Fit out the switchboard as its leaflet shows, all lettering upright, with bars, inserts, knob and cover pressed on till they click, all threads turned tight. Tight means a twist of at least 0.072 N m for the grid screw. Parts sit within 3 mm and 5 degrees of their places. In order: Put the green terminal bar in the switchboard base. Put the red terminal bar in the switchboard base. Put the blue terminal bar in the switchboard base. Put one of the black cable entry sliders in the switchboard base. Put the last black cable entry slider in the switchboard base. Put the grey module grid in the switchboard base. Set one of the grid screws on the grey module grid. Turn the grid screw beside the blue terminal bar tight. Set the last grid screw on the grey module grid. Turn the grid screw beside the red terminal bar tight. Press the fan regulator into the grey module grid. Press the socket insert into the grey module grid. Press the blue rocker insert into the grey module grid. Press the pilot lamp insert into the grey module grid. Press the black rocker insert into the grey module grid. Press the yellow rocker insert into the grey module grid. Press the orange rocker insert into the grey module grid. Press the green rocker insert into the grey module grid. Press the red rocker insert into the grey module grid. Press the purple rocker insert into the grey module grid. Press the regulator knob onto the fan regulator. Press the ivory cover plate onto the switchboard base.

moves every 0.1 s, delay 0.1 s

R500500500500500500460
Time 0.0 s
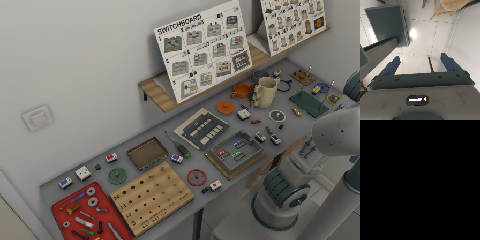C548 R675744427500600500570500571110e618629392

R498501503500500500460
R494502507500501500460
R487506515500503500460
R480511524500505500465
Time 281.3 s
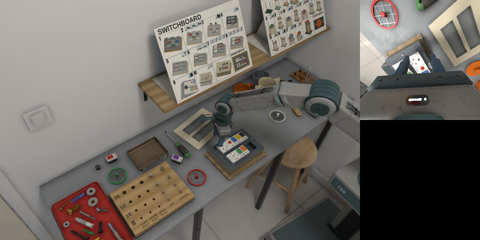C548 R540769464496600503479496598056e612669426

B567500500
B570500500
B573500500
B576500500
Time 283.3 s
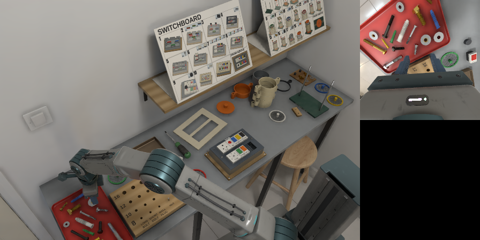C548 R416770395497600503479496598056e488669357

B536500500
B529500500
B523500500
B516500500
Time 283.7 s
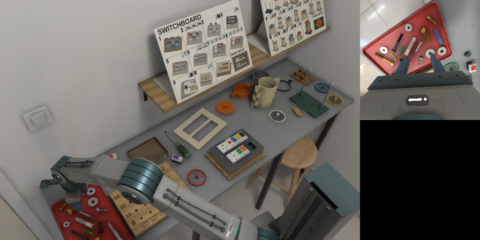C548 R404770389497600503479496598056e475669350

B510500500
hold
hold
hold
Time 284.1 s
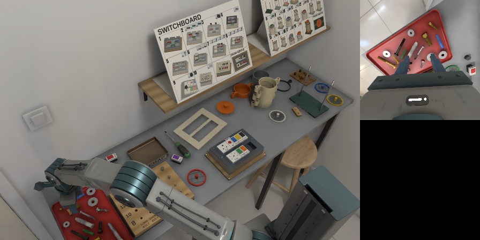C548 R401769387497600503479496598056e471669348

hold
hold
R502500506500503500500
R504501513501507501500
R507504527501513501500
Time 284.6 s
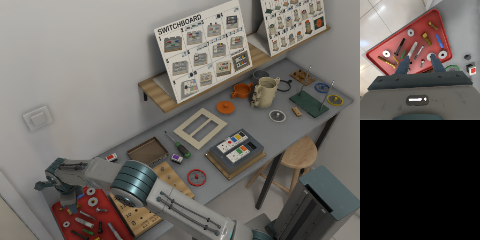C548 R401769388496600503480496598056e471669348

R510507537501519502500
R513510550502525503500
R515511556502529504500
R516511560502530504500
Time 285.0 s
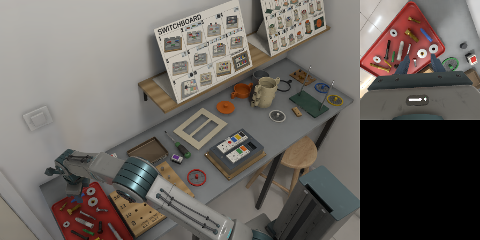C548 R405772402495600506505494600056e471671353

R517511561501531504500
R516510561501531505500
R516509560501531506500
R517509560502530506500
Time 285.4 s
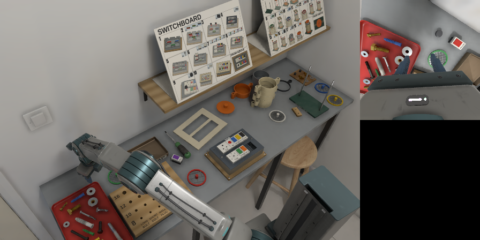C548 R412776426493599511546494588056e472679364

R517510559501529506500
R515512553501526506500
R513513544500522505500
R508513529501514503500
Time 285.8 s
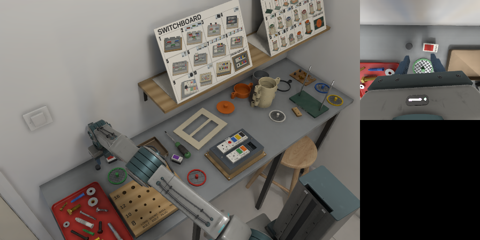C548 R419780449490598516578498563056e475690375

R504511515501507502500
R501507505
hold
R501500500500500500500
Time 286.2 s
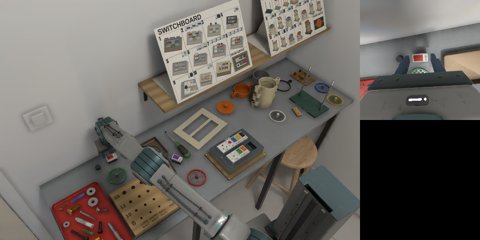C548 R421785457489598518586500552056e476696380

R500500500
hold
hold
hold
R501501498
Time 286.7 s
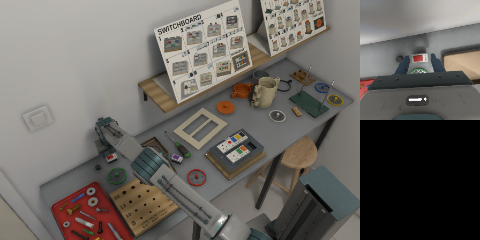C548 R421785457489598518586500552056e476697380

R501504496
R501509496
R500512498
R501512499
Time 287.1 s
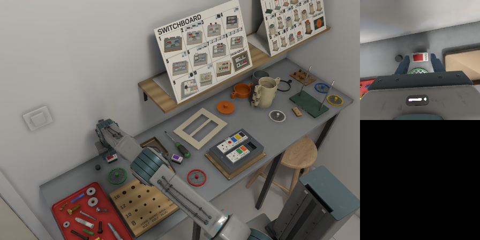C548 R421787456489598518586500552056e476696379

R500509499
hold
hold
hold
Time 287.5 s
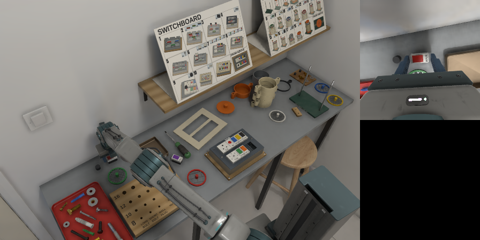C548 R421790456489598518586500552056e476698380

R500499500500500500460
R500500500500500500460
R500500500500500500460
R500500500500500500490
R500500500500500500490
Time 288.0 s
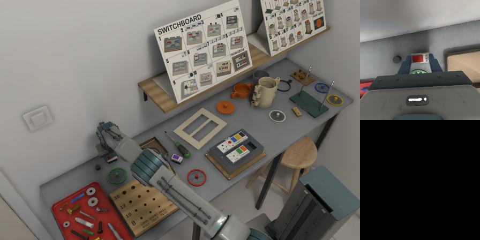C548 R421790456489598518586500552046e476698380

R500500500500500500490
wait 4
R501493500
R502485500500501500500
R508472499500503501500
R518466498500505500500
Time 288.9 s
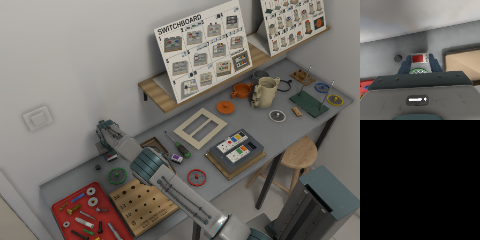C548 R422787456489598518586500551046e476696379

R534465497500510500500
R549471496500515500500
R561479497499517501500
R565485498499518501500
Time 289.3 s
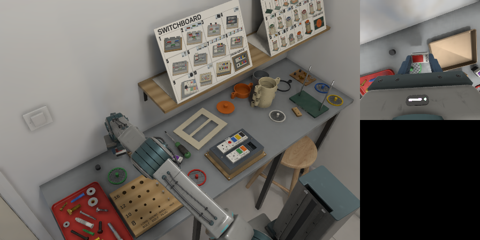C548 R437774454491598520593501537046e479679375

R568491501499519500500
R567494501499519500500
R568495502499518500500e517479499
R568496503499518500500e518482501
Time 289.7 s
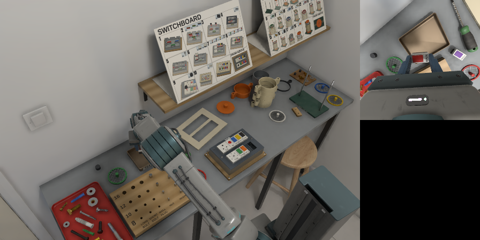C548 R464770454495598521599503512046e488664373

R567497504499518500500
R567497505499517500500
R568497506498517499500
R568497506499517499500
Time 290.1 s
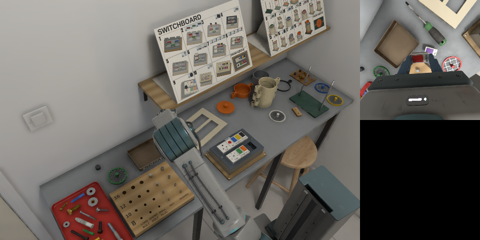C548 R491769455499598520599503487046e496657374

R567498507499517499500
R567497508499517500500
R567497509499517500500
R567498509500517499500
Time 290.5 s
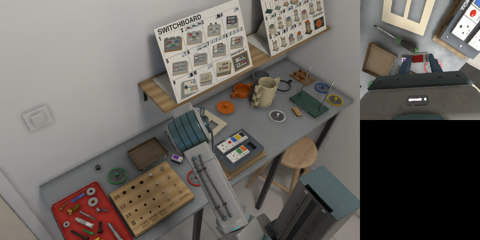C548 R519768458504598518593503464046e505654379

R567498509500517499500
R567498510500517499500
R567499511500517499500
R567500512500517498500
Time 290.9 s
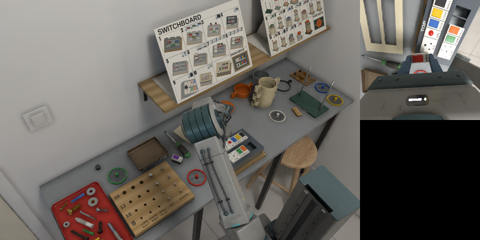C548 R546767461509598516582502443046e514655385

R566502512500516498500
R565503513501516498500
R559508512501514499500
R550512510501512499500
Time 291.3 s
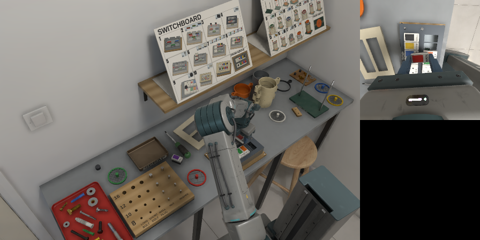C548 R572768466515598514567500426046e523660394

R533514507501508499500
R517514504501504499500
R505509501500502499500
hold
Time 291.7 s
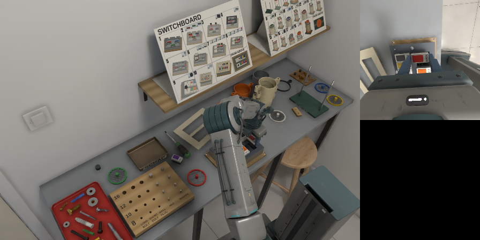C548 R584774468517598513559500419046e530667401

R500500500500500500500
hold
hold
hold
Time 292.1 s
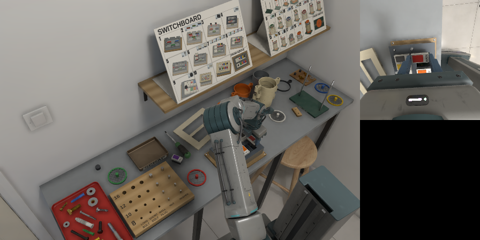C548 R584774468518598513559500419046e530668401

hold
R500499497
R501499495
R501499495
R501499495
hold
